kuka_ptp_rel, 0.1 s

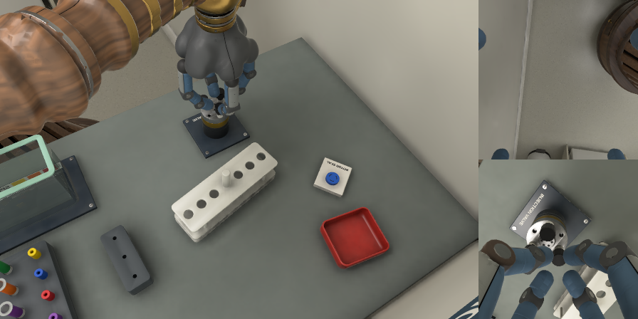R joints 42 103 -97 111 100 -79 129, 634 -141 132, 0 0 -100, 47 -88 0, 23, tips 0 -21 179, 21 0 179, 0 21 179, -21 0 179. L joints -103 -66 103 136 82 -115 144, 467 357 109, 0 0 -100, 0 -100 0, 195, tips 0 110 179, 110 0 179, 0 -110 179, -110 0 179. Torso joints 263. Base. Camera 688 -595 688, -1 50 -86, 100 6 2

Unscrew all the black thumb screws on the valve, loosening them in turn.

R: PTP_REL {A1 -0.13, A2 0.23, A3 -0.40, A4 -0.24, A5 0.39, A6 0.27, A7 10.02}
R: GRIP(23.2)
